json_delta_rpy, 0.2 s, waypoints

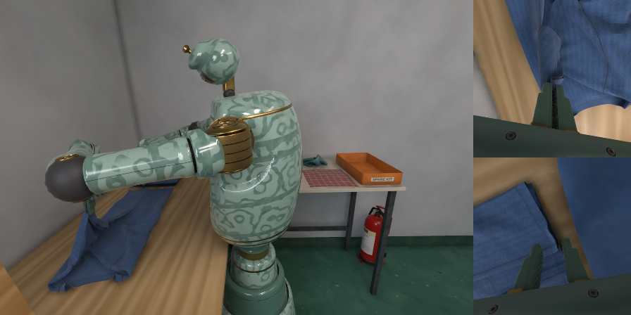R 576 -426 861, 18 -2 -98, -17 -99 -1, 27. L 555 61 973, 20 -7 -98, -88 42 -21, 4. Base. Camera 34 728 1357, 2 -95 -31, -100 -1 -4

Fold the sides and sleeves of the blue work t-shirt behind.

{"right": {"position": {"x": -5.3, "y": 19.3, "z": 9.4}, "rotation": {"roll": 2.0, "pitch": 0.8, "yaw": -5.5}, "grip": 0.27}, "left": {"position": {"x": 0.2, "y": -0.1, "z": -0.1}, "grip": 0.05}, "base": {"forward": 0.0, "left": 0.1, "turn_left": 0.0}}
